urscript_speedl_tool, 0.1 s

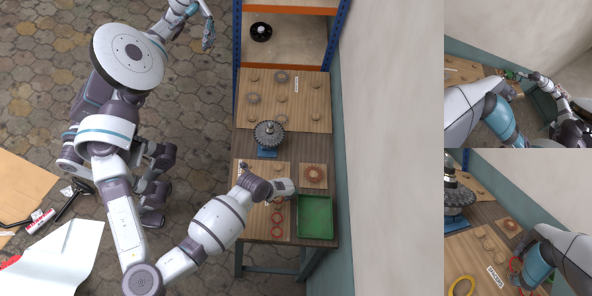R 177 1471 589, 0 100 1, 96 0 27, 35, tips 21 28 153, 34 84 155, 9 85 155. L -150 1190 1128, -52 32 -80, -86 -20 48, 119, tips 21 14 152, 30 -130 154, 6 -130 154. Base. Camera 2341, -2 88 48, 100 2 0

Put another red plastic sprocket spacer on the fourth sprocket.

speedl(in_tool([0.162, 0.029, -0.131, -0.01, 0.01, -0.23]), a=5) # right
rq_move(211) # right
set_thumb([0.000, 0.000, 0.000]) # right
set_index([0.000, 0.000, 0.000]) # right
set_middle([0.000, 0.000, 0.000]) # right
speedl(in_tool([0.000, 0.000, 0.000, 0.00, 0.00, 0.00]), a=5) # left
rq_move(0) # left
set_thumb([0.000, 0.000, 0.000]) # left
set_index([0.000, 0.000, 0.000]) # left
set_middle([0.000, 0.000, 0.000]) # left
set_base([0.000, 0.000, 0.00])
